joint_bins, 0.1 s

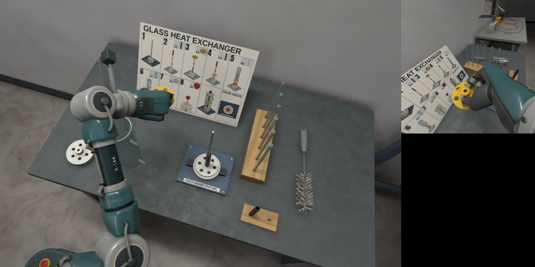R joints 54 43 -33 96 15 -95 110, 679 -335 303, 64 12 -76, 19 -98 0, 9, tips 16 30 124, 15 62 125, 7 45 63, -10 43 56, -22 42 51. Torso joints 665. Base. Camera 289 -538 918, 45 9 -89, 28 -96 4

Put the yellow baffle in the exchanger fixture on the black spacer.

128 136 133 129 133 127 126 0 128 128 128 128 128 128 128 128 128 128 128 128 128 128 128 128 128 128 128
